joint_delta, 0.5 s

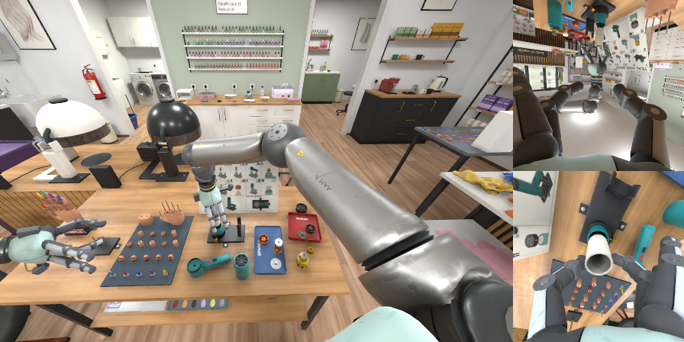R joints 101 3 -122 60 -67 24 -35, 642 -60 157, 0 -1 -100, -100 -8 0, 31, tips 0 -25 143, 23 89 140, 0 24 145, -23 89 140. L joints 81 71 -92 88 -31 55 -38, 583 266 294, 17 -93 -34, 98 17 0, 44, tips 0 31 145, 23 -101 131, 0 -30 147, -23 -101 131. Torso joints 767. Base. Head -24 36. Camera 136 -33 728, 74 -32 -59, -40 -92 0

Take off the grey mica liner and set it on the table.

R568534491540478548442485t500537481i500491504m500448465r500497501 L500500500501500499500501t500500500i500498498m500500500r500498498 B500500500 E501500
